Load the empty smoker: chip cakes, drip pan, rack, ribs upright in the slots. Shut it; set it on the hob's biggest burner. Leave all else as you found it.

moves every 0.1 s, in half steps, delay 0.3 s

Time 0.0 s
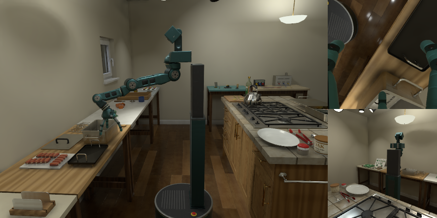C515 R398637633500600500400500506148t500416653i573542653m427542653e438559658

hold
R494500502498500502500
R474498508494498508500
R442492518490496520500
R410486533484494530500e494522538
R388476547482490540500e490532546
R384470559484488544500
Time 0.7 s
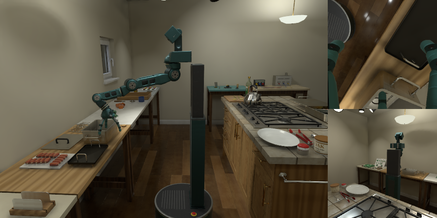C515 R394637634496600497400496506148t500416653i573542653m427542653e438559659

R392462561488488544500
R416464555492492536500
R446472540496494526500
R474486520
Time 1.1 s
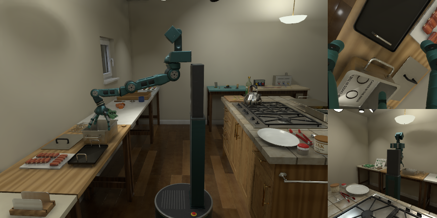C515 R371631643469594485405469501148t500416653i573542653m427542653e436564668

R492496504
R498500498500500502500
hold
hold
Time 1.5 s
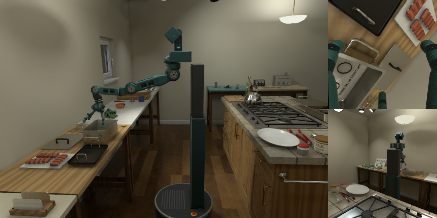C515 R361626650456588481411455498148t500416653i573542653m427542653e435568674

B504500502
B514500506
B527500512
B540501518
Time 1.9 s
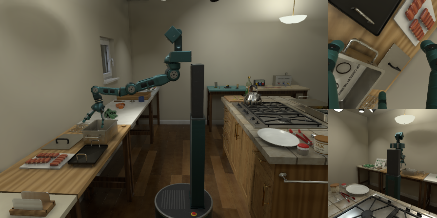C515 R361626650455587480411454498148t500416653i573542653m427542653e435568674

B551501523
B560501525
B565501526
B565502528
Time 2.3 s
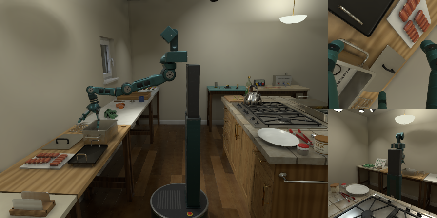C515 R351626644456587479412454494148t500416653i573542653m427542653e426569671

B562502528
B556501524
B548501519
B537501516
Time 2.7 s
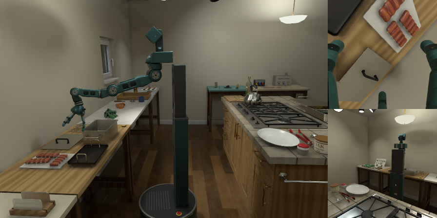C515 R327627630458587475412454487148t500416653i573542653m427542653e402568664

B524501511
hold
hold
hold
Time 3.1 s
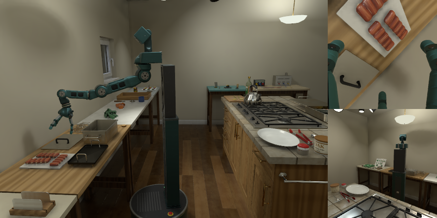C515 R311627619460587473413454482148t500416653i573542653m427542653e383568656

hold
hold
hold
hold
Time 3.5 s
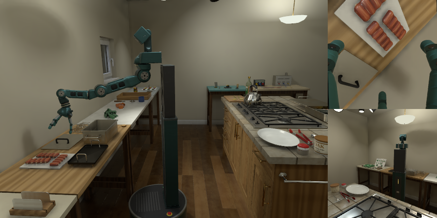C515 R312626619459587473413454482148t500416653i573542653m427542653e381568655

hold
hold
hold
hold
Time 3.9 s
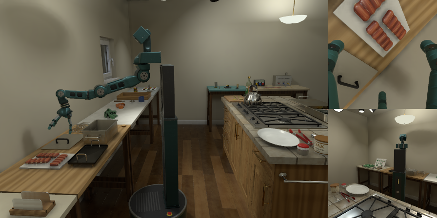C515 R311627618459587473413454482148t500416653i573542653m427542653e381568655

E492504
E468515
E436530
E407544
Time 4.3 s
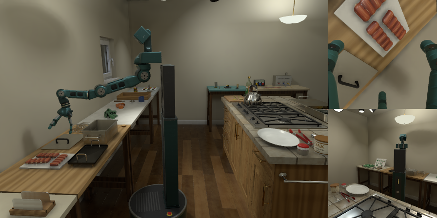C515 R311626619459587473413454482148t500416653i573542653m427542653e381568655

E394549
E402546
E430532
hold
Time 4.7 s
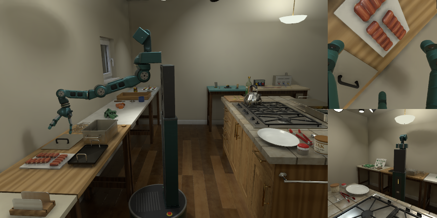C515 R311626619459587473413454482148t500416653i573542653m427542653e381568655

hold
hold
hold
hold
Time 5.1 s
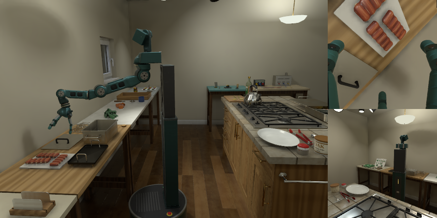C515 R311626619459587473413454482148t500416653i573542653m427542653e381568655

hold
R489502520502496504500t500501500i499500500m501500500
R477504544501492508500t500507500i494497500m506497500
R465504573503486512500t500512500i490494500m510494500
R461506592504482516500t500511500i490494500m510494500
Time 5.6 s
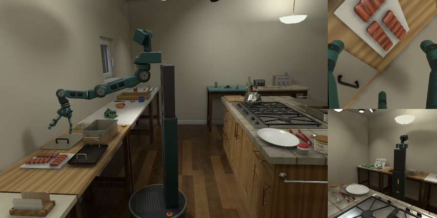C515 R311626619459587473413454482148t500416653i573542653m427542653e381568655

R458508613507478517500t500508500i491495500m509495500
R463510624511476515500t500505500i491495500m509495500
R471508627512476514500t500505500i491495500m509495500
R482510629514478514500t500506500i491495500m509495500
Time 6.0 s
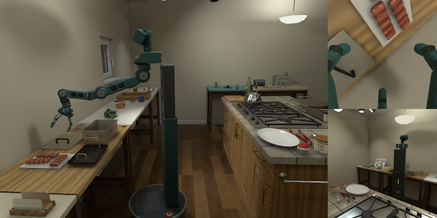C515 R304628635454584470420447472127t500428653i562536653m438536653e380572663

R491512629515478511500t500507500i491495500m509495500
R500512630518478508500t500508500i490494500m510494500
R508510629519480505500t500508500i490494500m510494500
R516512628519480503500t500508500i490494500m510494500
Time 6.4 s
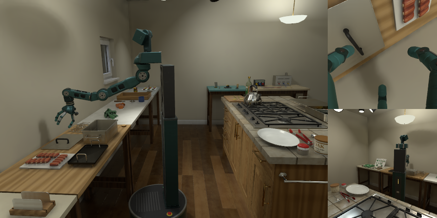C515 R299630661452582470432443454105t500436653i551530653m449530653e380579676

R525512626519480499500t500508500i496498500m504498500
R533512625518480497500t500508500i496498500m504498500
R540512622520482496500t500510500
R546512621519484494500t500503500i494496499m506496499
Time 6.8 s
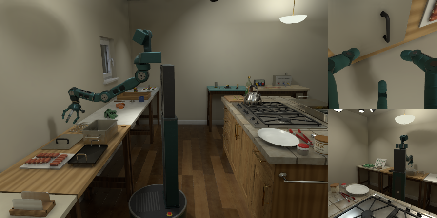C515 R301632689453584473442448437081t500446653i540523653m460523653e382585688

R553512617518484492500t500512498i482490495m518490495
R560510613519484488500t500503500i500500499m500500499
R567510609518484486500i505503501m495503501
R571508607518486486500
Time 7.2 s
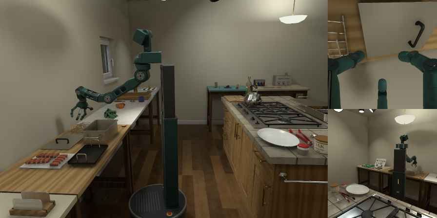C515 R310634715460589479450459424068t500454653i535520652m465520652e386590699

R576508605517488484500t500499500
R582506598516488482500
R587506594516488480500
R592504590513490479500
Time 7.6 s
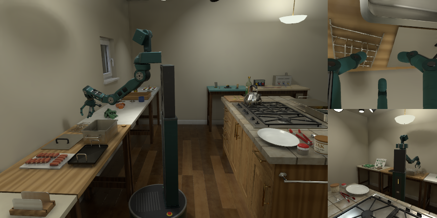C515 R324637738470595486455474414067t500458653i536521652m464521652e392595708

R596502585512492478500
R598502578512492476500
R585516564510494478500
R568530548506496482500
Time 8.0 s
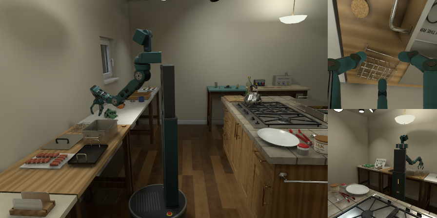C515 R343638757485599494460488409068t500458653i536521652m464521653e399600715

R541540526504498490500
R517538510502498495500
R503526501
hold
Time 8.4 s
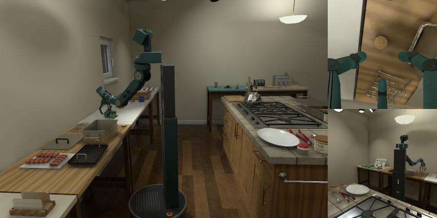C515 R360642770499600499463499407068t500458653i537521652m464521653e406604719

hold
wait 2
R499518498
R499538498
R500558500
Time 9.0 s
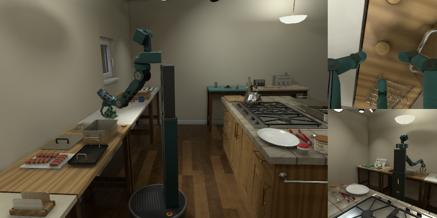C515 R361646771500600500463500407068t500458653i537521652m463521653e407605719

R498566501
R500572500
R500568500
R500556500
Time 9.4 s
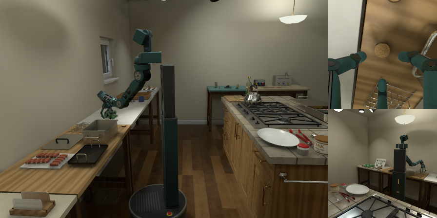C515 R361653771500600500463500407068t500458653i537521652m463521653e408606718

R500542500
R500532500
R500524500
R500512500
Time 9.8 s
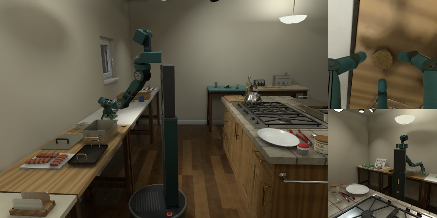C515 R361667771500600500463500407068t500458653i537521652m463521653e409607718

hold
hold
Rt500506500i495497500m505497500
Rt500512500i490494500m510494500
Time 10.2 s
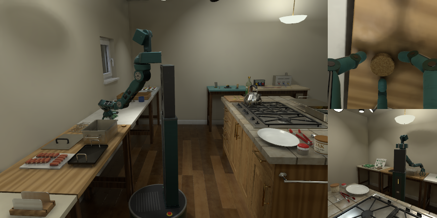C515 R361672771500600500463500407068t500458653i537521652m463521653e409607718

Rt500512500i490494500m510494500
Rt500502499i498499499m502499499
Rt500506498i493496498m507496498
Rt500504500i496498500m504498500
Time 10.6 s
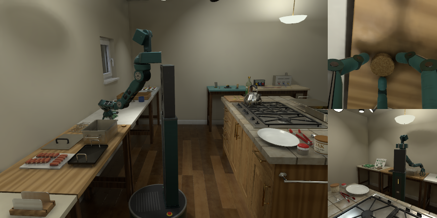C515 R361672771500600500463500407053t500466653i530518653m470518653e409607718

Rt500503499i496498499m504498499
Rt500506498i492496497m508496497
Rt500509497i488493495m512493495
Rt500509497
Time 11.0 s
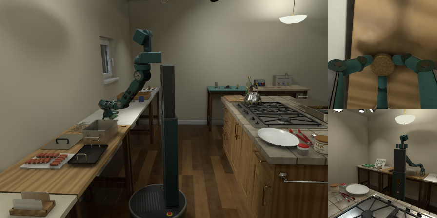C515 R361672771500600500463500407043t500471652i526515652m474515652e409607718

R500490500
R500470500
R500446500
R500428500
R499410498
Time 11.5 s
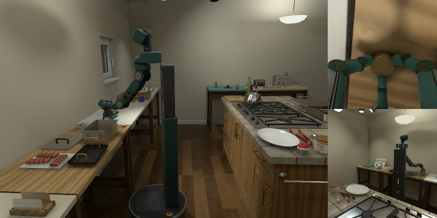C515 R361671771500600500463500407040t500472652i525514651m475514651e409607718

R497394493500498500500
R487398473500490500500
R475420439499476498500
R464450409499464498500
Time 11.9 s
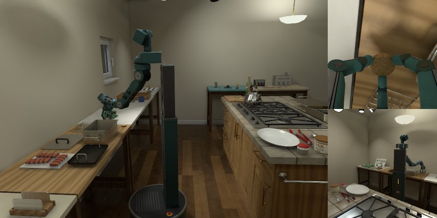C515 R361654771500600500463500407040t500472652i525514651m475514651e409607718

R463478390500458500500
R469496383500456500500
R476500380499454498500
R482500380497452499500
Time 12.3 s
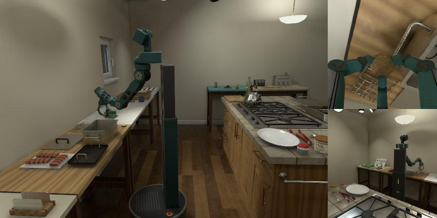C515 R355640757500600500482500402040t500472652i525514651m475514651e406607713

R490500378498452501500
R499500379498450501500
R508500380500448500500
R517500380500448500500
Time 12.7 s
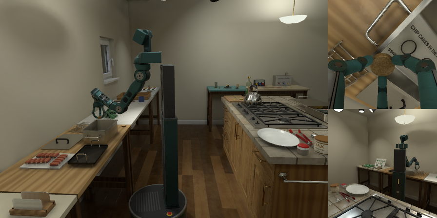C515 R350639732500600500515500401040t500472652i525514651m475514651e408613700

R524500382497448499500
R529500393497450499500
R531500409498454501500
R529500429498464501500
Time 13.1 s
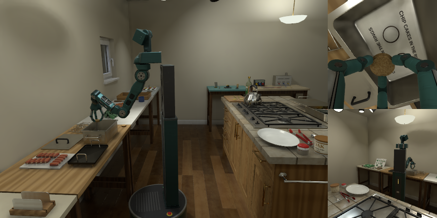C515 R353639706500600501550501413040t500472652i525514651m475514651e415619689

R523500451499474498500
R514500472499484498500
R506500489
hold
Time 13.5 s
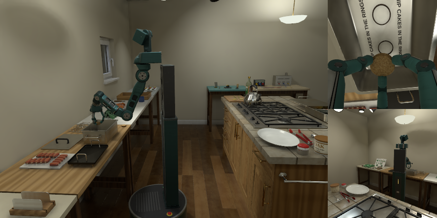C515 R359639689499600500574501432040t500472652i525514651m475514651e423623682

hold
R498500501
hold
R500512500
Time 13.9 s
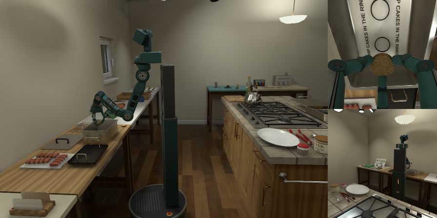C515 R360639686500600500577500436040t500472652i525514651m475514651e424623681

R501534502
R501560502
R501580502
R500590500
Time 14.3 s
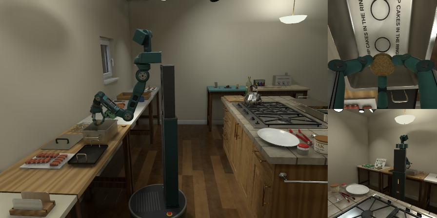C515 R360641686500600500577500436040t500472652i525514651m475514651e425623681

R500590500
R500578500
R502558499
R500540500
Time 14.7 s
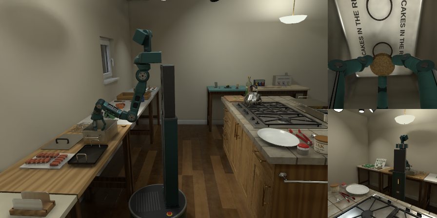C515 R360658687501600500577500436040t500472652i525514651m475514651e432626682

R500530500
R500518500
hold
hold
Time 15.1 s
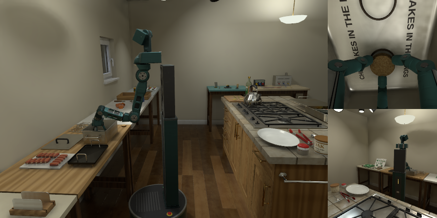C515 R360669686500600500577500436040t500472652i525514651m475514651e437628683

R500500500
hold
Rt500504499i494497498m506497498
R500498500t500501500i499500500m501500500
Rt500499500i501500500m499500500
Rt500498500i501501500m499501500
Rt500498500i502501500m498501500
Rt500497500i502501500m498501500
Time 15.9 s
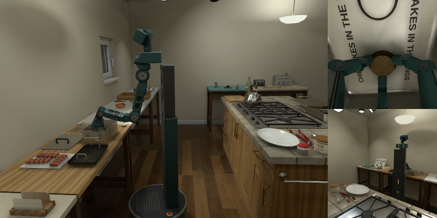C515 R360671686500600500577500436042t500471652i525515652m475515652e437628683

Rt500492500i508504500m492504500
Rt500490500i509505500m491505500
hold
hold
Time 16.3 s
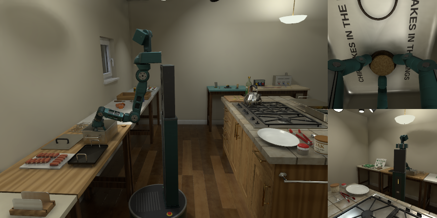C515 R360671686500600500577500436048t500468652i528516652m472516652e437628683

Rt500498500
Ri501501501m499501501
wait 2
R500498500
R500494500
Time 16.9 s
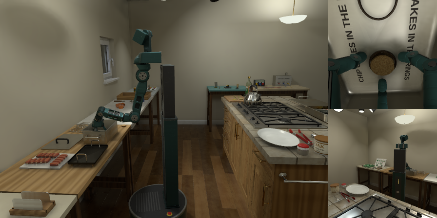C515 R360671686500600500577500436068t500458652i537521653m463521653e437628683

R500484500
R500468500
R500446500
R500422500
R500404500
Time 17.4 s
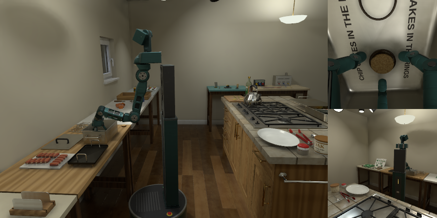C515 R360668686500600500577500436068t500458652i537521653m463521653e437628683

R500394500
R500390504
R498384512499504498500
R499408539499516498500
